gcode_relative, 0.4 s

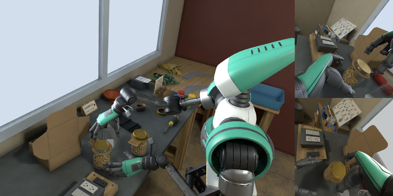R 533 38 179, -5 -2 -100, 85 52 -5, 93, tips 15 -8 124, 24 99 126, 7 101 125, -10 41 64, -21 39 58. L 468 72 90, 80 -46 -38, -50 -87 1, 96, tips 15 12 123, 21 -106 124, 4 -106 125, -13 -107 122, -28 -104 102. Base. Camera 231 819 862, 15 -86 -49, -97 -23 11

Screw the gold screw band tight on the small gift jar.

T1 G91 G1 X-60.0 Y-42.2 Z64.4 A-1.0 B8.6 C4.4 S94.2
T1 M100 (index) 0.0 1.0 0.2
T1 M100 (ring) 0.0 -1.0 1.3
T1 M100 (little) -0.5 -1.3 2.1
